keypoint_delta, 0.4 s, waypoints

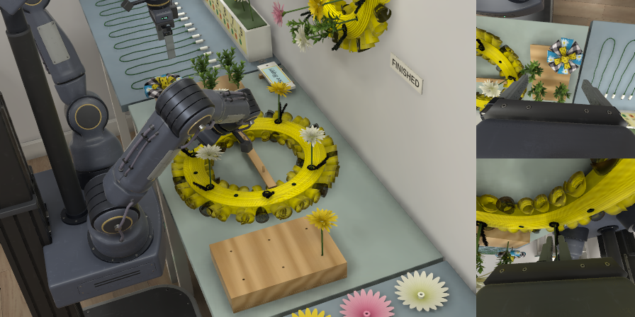R -223 1048 1443, -65 68 34, -44 3 -90, 11. L -294 902 1723, 0 100 0, -32 0 95, 110. Base. Camera 1136, -6 61 79, 99 10 0

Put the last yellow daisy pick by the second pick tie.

R501498499507500514493501487 L500500500 B501500499
